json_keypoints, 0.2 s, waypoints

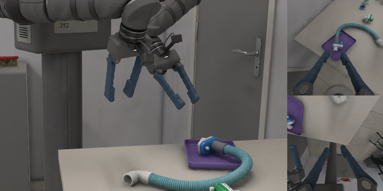R 602 -189 993, -41 10 -91, -7 -99 -8, 41. L 600 58 940, 67 9 -73, -5 -98 -17, 41. Camera 1526 -897 1240, -74 63 -21, 65 76 2
{"right": {"points": [650.6, -200.8, 1102.2, 603.6, -158.3, 995.9, 599.5, -218.7, 990.9]}, "left": {"points": [519.4, 47.0, 1027.8, 598.7, 28.3, 934.7, 601.6, 88.0, 944.9]}}

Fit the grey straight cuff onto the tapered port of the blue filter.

{"right": {"points": [650.5, -200.8, 1102.3, 603.5, -158.3, 995.9, 599.4, -218.8, 990.9]}, "left": {"points": [519.1, 46.4, 1030.2, 598.4, 28.0, 936.9, 601.1, 87.7, 947.2]}}
